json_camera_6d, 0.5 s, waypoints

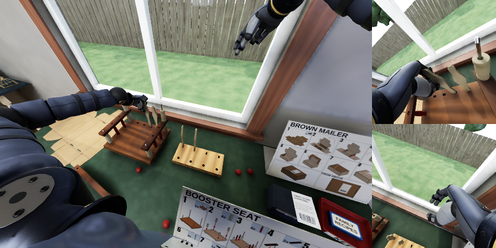R 181 -260 436, -36 54 76, 31 -70 64, 26, tips 15 26 124, 24 67 125, 6 67 125, -10 40 66, -21 39 60. L -250 -80 749, 6 62 79, -10 79 -61, 0, tips 18 -41 124, 23 -59 125, 7 -48 124, -10 -43 57, -22 -41 52. Base. Head 24 46. Camera 681, 0 -70 -71
{"right": {"position": [0.181, -0.260, 0.436], "rotation": [-0.880, -0.466, -0.090, 0.307, -0.703, 0.642], "gripper": 0.026, "thumb": [0.015, 0.026, 0.124], "index": [0.024, 0.067, 0.125], "middle": [0.006, 0.067, 0.125], "ring": [-0.010, 0.040, 0.066], "little": [-0.021, 0.039, 0.060]}, "left": {"position": [-0.250, -0.080, 0.749], "rotation": [0.993, 0.045, -0.107, -0.101, 0.786, -0.610], "gripper": 0.000, "thumb": [0.018, -0.041, 0.124], "index": [0.023, -0.059, 0.125], "middle": [0.007, -0.048, 0.124], "ring": [-0.010, -0.043, 0.057], "little": [-0.022, -0.041, 0.052]}, "base": [0.000, 0.000, 0.000], "head": [0.426, 0.796]}

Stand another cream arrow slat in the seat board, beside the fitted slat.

{"right": {"position": [0.181, -0.260, 0.436], "rotation": [-0.880, -0.466, -0.090, 0.307, -0.703, 0.642], "gripper": 0.026, "thumb": [0.015, 0.025, 0.124], "index": [0.024, 0.067, 0.125], "middle": [0.006, 0.068, 0.125], "ring": [-0.010, 0.040, 0.066], "little": [-0.021, 0.039, 0.060]}, "left": {"position": [-0.250, -0.075, 0.755], "rotation": [0.992, 0.045, -0.119, -0.109, 0.786, -0.609], "gripper": 0.000, "thumb": [0.020, -0.048, 0.122], "index": [0.022, -0.054, 0.124], "middle": [0.006, -0.047, 0.123], "ring": [-0.010, -0.042, 0.057], "little": [-0.021, -0.041, 0.052]}, "base": [0.000, 0.000, 0.000], "head": [0.426, 0.796]}
